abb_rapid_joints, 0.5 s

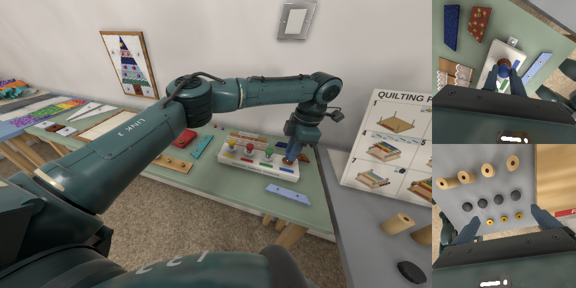R joints 25 114 -22 112 112 -86 11, 314 -475 141, 0 0 -100, 0 -100 0, 110. L joints 98 -6 -94 55 99 -91 -17, 514 -78 84, 0 0 -100, -98 -21 0, 25. Torso joints 247. Base. Head 21 40. Camera 109 30 406, 72 27 -64, 35 -94 0
T_ROB_R: MoveAbsJ [24.7,114.5,-21.8,111.6,112.4,-86.4,11.1], vmax, fine, tool0;
T_ROB_R: g_MoveTo 110.0;
T_ROB_L: MoveAbsJ [98.2,-6.2,-93.9,55.3,99.4,-90.7,-16.7], vmax, fine, tool0;
T_ROB_L: g_MoveTo 25.3;
Set_torso [247.3];
Set_base [0.0,0.0,0.0];
Set_head [20.6,39.5];

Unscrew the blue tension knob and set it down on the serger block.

T_ROB_R: MoveAbsJ [24.6,114.5,-21.7,111.6,112.4,-86.4,11.1], vmax, fine, tool0;
T_ROB_L: MoveAbsJ [99.2,-6.3,-95.7,55.1,101.4,-89.7,47.1], vmax, fine, tool0;
T_ROB_L: g_MoveTo 15.5;
Set_base [-0.1,0.0,0.0];
